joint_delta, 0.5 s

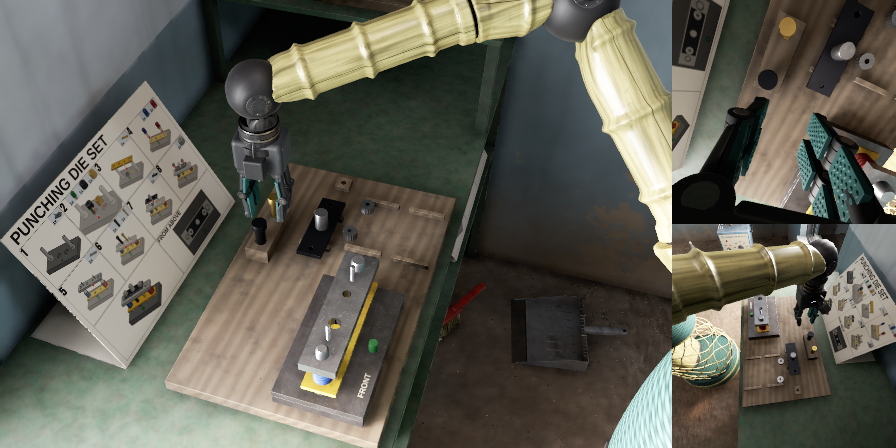R joints 138 28 41 87 -46 -76 -65, 809 -196 189, 0 0 -100, -99 -17 0, 42. Torso joints 494. Camera 354 596 1080, 27 -64 -72, -93 -37 -1

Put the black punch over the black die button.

R454500490460483520455500
